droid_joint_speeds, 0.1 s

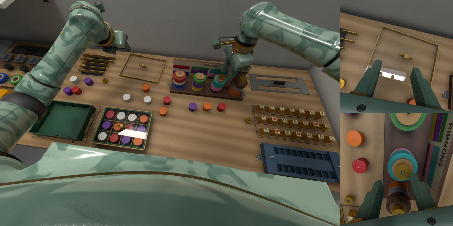R joints 83 31 -85 81 112 -104 155, 540 -172 137, -1 1 -100, 95 30 -1, 42. L joints 43 39 -31 107 67 -104 -113, 575 274 181, 57 -1 -82, 0 -100 1, 47. Torso joints 354. Base. Camera 122 10 568, 43 6 -90, 14 -99 0

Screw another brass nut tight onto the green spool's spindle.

[-0.27, 0.43, 0.18, 0.56, -0.16, -0.05, -1.66, 0.61, 0.00, 0.00, 0.00, 0.00, 0.00, 0.01, -0.01, 0.57, 0.000, 0.000, 0.000, 0.00]
